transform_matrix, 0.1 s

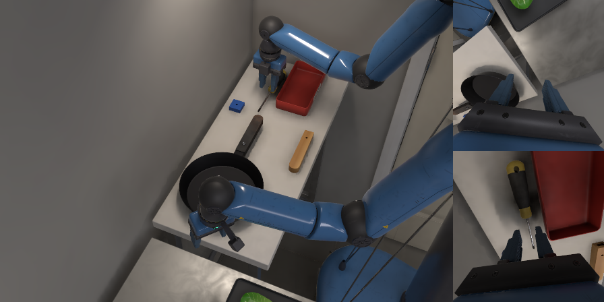R 488 -423 60, 0 1 -100, -94 35 1, 30. L 582 223 155, 14 -14 -98, 83 56 4, 60. Camera 429 885 1279, 10 -64 -77, -99 -13 -2
right matrix: -0.351 -0.936 -0.003 0.488 -0.936 0.351 0.013 -0.423 -0.011 0.007 -1.000 0.060; gripper: 0.030
left matrix: -0.543 0.829 0.136 0.582 0.818 0.558 -0.139 0.223 -0.192 0.036 -0.981 0.155; gripper: 0.060

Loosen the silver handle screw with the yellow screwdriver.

right matrix: -0.336 -0.942 -0.001 0.487 -0.942 0.336 0.001 -0.425 -0.001 0.001 -1.000 0.039
left matrix: -0.543 0.829 0.136 0.581 0.818 0.558 -0.139 0.222 -0.192 0.036 -0.981 0.155
